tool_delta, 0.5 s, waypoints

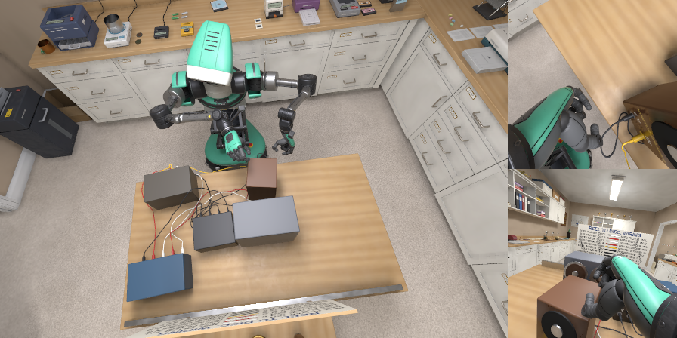R -61 849 451, 58 69 -43, -1 -52 -85, 18, tips 17 24 106, 17 70 108, 6 43 74, -10 40 66, -21 39 60. L 73 1018 566, -59 75 -30, -79 -60 6, 17, tips 17 -24 106, 17 -70 108, 6 -44 74, -10 -40 66, -22 -39 59. Base. Camera 1110, -5 90 43, 100 5 0

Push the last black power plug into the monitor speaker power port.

R443438418508491517499t500500500m499500500r500500500l500500500 L420491431524497531499t500501500i500500500m500500500r500500500l500500500 B500500500
